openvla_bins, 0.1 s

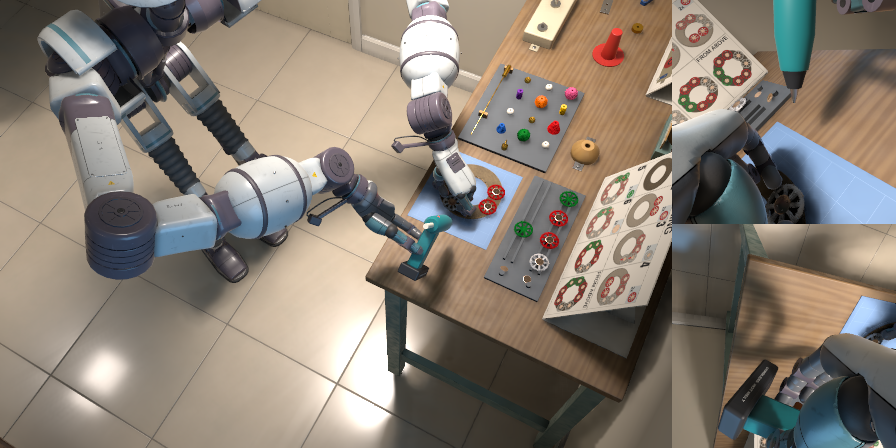R 171 47 1443, 76 60 -25, 28 5 96, 39, tips 25 49 154, 33 96 156, 5 121 153. L 291 -55 1678, 10 50 86, -61 -65 45, 21, tips 24 -29 133, 25 -86 135, 9 -56 79. Base. Camera 1476, -8 -48 -88

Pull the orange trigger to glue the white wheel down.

128 128 128 128 128 128 52 128 128 128 128 128 128 128 128 128 128 128 127 128 128 128 50 128 129 128 128 128 128 128 128 128 128 128 128
